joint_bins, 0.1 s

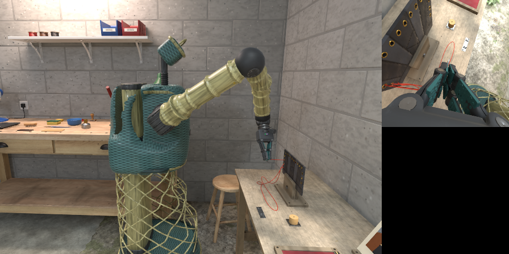R joints 129 28 44 121 -80 -81 -20, 620 -188 894, 5 -48 -88, -99 -10 1, 3. Torso joints 546. Base. Camera 265 -1426 1326, -4 98 -22, 100 4 0

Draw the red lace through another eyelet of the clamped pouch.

130 132 129 135 110 136 101 1 128 128 128 128
